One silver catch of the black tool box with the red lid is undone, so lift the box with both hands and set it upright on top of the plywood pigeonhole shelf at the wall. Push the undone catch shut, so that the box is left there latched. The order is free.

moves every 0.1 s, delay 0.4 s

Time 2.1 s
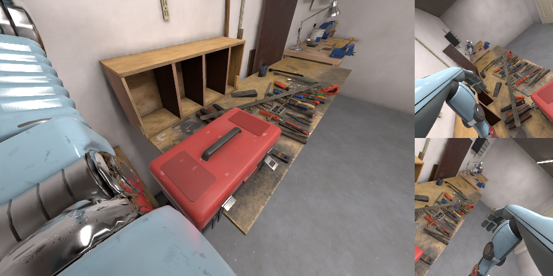C545 R564486302500600500569500573108t516523626i525655627m507655627r489656622l472656603e579468216 L469487353500600500432500427108t516477626i525345627m506345627r489344622l472344603e418509316

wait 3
Re501497499 Le498500501
R500501500e502494498 Le497500502
Re503493497 L500501499e497500503
Re503492497 Le496500503
Re503490497 Le496499502
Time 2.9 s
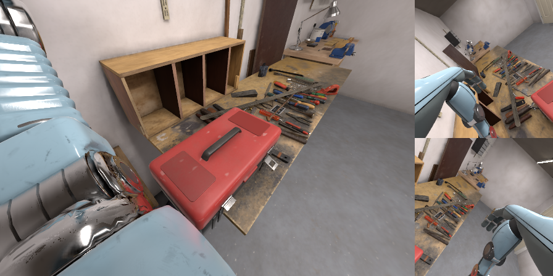C545 R564486302500600500569500573108t516523626i525655627m507655627r489656622l472656603e579468216 L469487353500600500432500427108t516477626i525345627m506345627r489344622l472344603e418509316

Re503489497 Le496499503
Re504488497 L500500500e496499503
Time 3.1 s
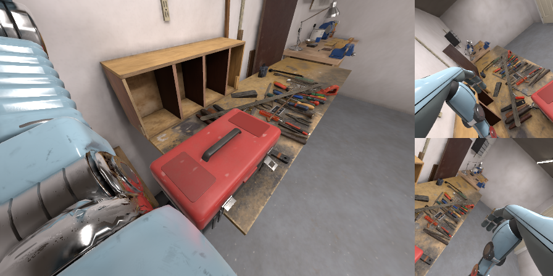C545 R565489302500600500569500573108t516523626i525655627m507655627r489656622l472656603e580468216 L469489354500600500432500427108t516477626i525345627m506345627r489344622l472344603e418512317

Re504487497 Le496499503
Re504486497 Le496499503
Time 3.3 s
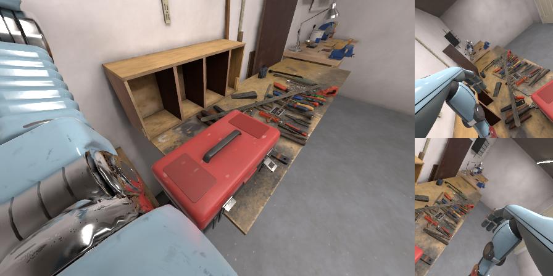C545 R565491303500600500569500573108t516523626i525655627m507655627r489656622l472656603e581469215 L470492354500600500432500427108t516477626i525345627m506345627r489344622l472344603e417514318

Re504485497 Le496499503
R501501499e504484498 Le496499502
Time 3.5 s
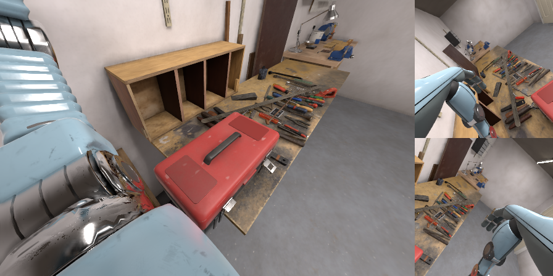C545 R566494303500600500569500573108t516523626i525655627m507655627r489656622l472656603e582469216 L471495355500600500432500427108t516477626i525345627m506345627r489344622l472344603e417517319

Re504484498 Le497499502
Re503484499 Le497499502
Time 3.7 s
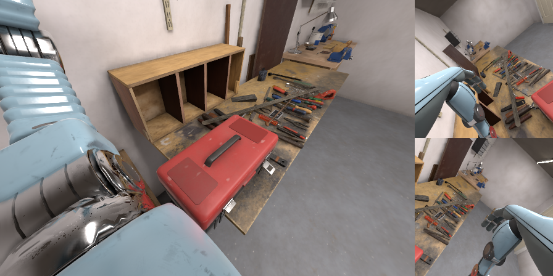C545 R566499304500600500569500573108t516523626i525655627m507655627r489656622l472656603e584470216 L471499356500600500432500427108t516477626i525345627m506345627r489344622l472344603e417521320

Re503484499 Le498499501
Re503484500 Le498499500
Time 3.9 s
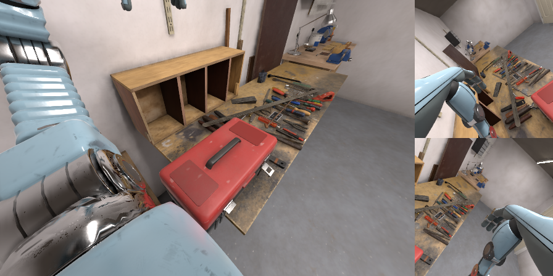C545 R567503305500600500568500573108t516523626i525655627m507655627r489656622l472656603e585471216 L472504356500600500432500427108t516477626i525345627m506345627r489344622l472344603e417525321

Re503484500 Le498499500
Re503484501 Le499499500
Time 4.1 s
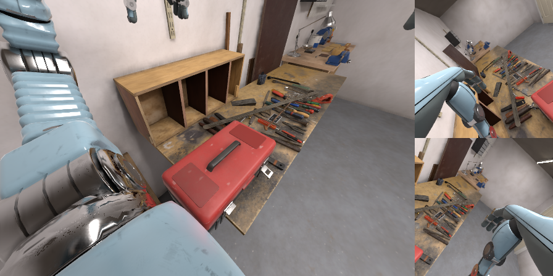C545 R568508305500600500569500573108t516523626i525655627m507655627r489656622l472656603e587472216 L473509357500600500432500427108t516477626i525345627m506345627r489344622l472344603e417530323

R500499499e503484501 Le499499499
Re502484502 Le499499498
